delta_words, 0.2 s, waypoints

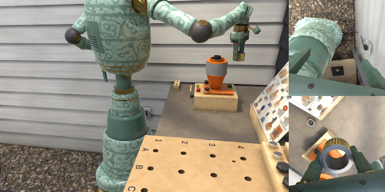R 459 331 1260, 0 100 1, -66 1 -75, 58. L -254 579 1719, 10 99 -5, 55 -1 84, 110. Base. Camera 1395, -1 39 92, 100 4 0

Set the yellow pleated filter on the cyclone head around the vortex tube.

R left 17 up 5 away 51 tipaway 0 close 10 L right 0 B500500500
